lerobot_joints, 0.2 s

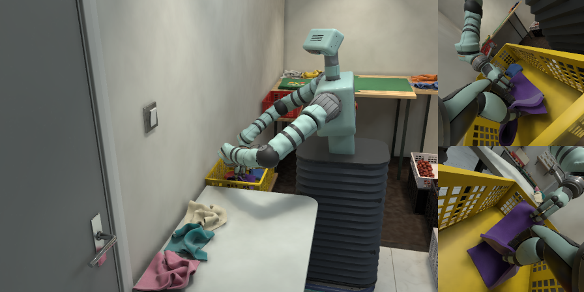R joints 61 27 -77 74 103 -45 -34, 452 24 71, 0 4 -100, 0 100 4, 0, tips 12 36 105, 17 49 105, 3 48 105. L joints 46 51 -56 91 113 -63 -43, 452 151 121, 0 -4 -100, 0 100 -4, 4, tips 13 -31 105, 18 -47 105, 4 -48 106. Torso joints 243. Base. Camera -24 1922 997, 28 -89 -36, -96 -29 -3
{"right_j1.pos": 60.6, "right_j2.pos": 26.9, "right_j3.pos": -76.5, "right_j4.pos": 73.9, "right_j5.pos": 102.6, "right_j6.pos": -44.7, "right_j7.pos": -34.3, "right_grip.pos": 0, "right_thumb_x.pos": 11.7, "right_thumb_y.pos": 35.6, "right_thumb_z.pos": 104.7, "right_index_x.pos": 17.2, "right_index_y.pos": 48.8, "right_index_z.pos": 104.8, "right_middle_x.pos": 3.0, "right_middle_y.pos": 48.0, "right_middle_z.pos": 105.1, "left_j1.pos": 46.0, "left_j2.pos": 51.1, "left_j3.pos": -55.7, "left_j4.pos": 90.5, "left_j5.pos": 113.2, "left_j6.pos": -62.7, "left_j7.pos": -43.3, "left_grip.pos": 5, "left_thumb_x.pos": 13.0, "left_thumb_y.pos": -31.2, "left_thumb_z.pos": 104.6, "left_index_x.pos": 17.6, "left_index_y.pos": -47.2, "left_index_z.pos": 105.3, "left_middle_x.pos": 3.7, "left_middle_y.pos": -48.1, "left_middle_z.pos": 105.5, "t1.pos": 242.7, "forward.pos": 0.0, "left.pos": 0.0, "turn_left.pos": 0.0}

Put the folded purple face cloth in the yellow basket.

{"right_j1.pos": 59.5, "right_j2.pos": 24.6, "right_j3.pos": -76.2, "right_j4.pos": 70.4, "right_j5.pos": 102.6, "right_j6.pos": -44.2, "right_j7.pos": -36.8, "right_grip.pos": 0, "right_thumb_x.pos": 15.2, "right_thumb_y.pos": 57.2, "right_thumb_z.pos": 94.4, "right_index_x.pos": 16.7, "right_index_y.pos": 36.0, "right_index_z.pos": 99.6, "right_middle_x.pos": 3.7, "right_middle_y.pos": 41.4, "right_middle_z.pos": 101.9, "left_j1.pos": 46.2, "left_j2.pos": 50.9, "left_j3.pos": -55.7, "left_j4.pos": 90.5, "left_j5.pos": 113.1, "left_j6.pos": -62.7, "left_j7.pos": -43.1, "left_grip.pos": 0, "left_thumb_x.pos": 15.0, "left_thumb_y.pos": -52.2, "left_thumb_z.pos": 95.8, "left_index_x.pos": 16.8, "left_index_y.pos": -34.8, "left_index_z.pos": 100.2, "left_middle_x.pos": 3.5, "left_middle_y.pos": -39.9, "left_middle_z.pos": 102.4, "t1.pos": 242.8, "forward.pos": 0.0, "left.pos": 0.0, "turn_left.pos": 0.0}
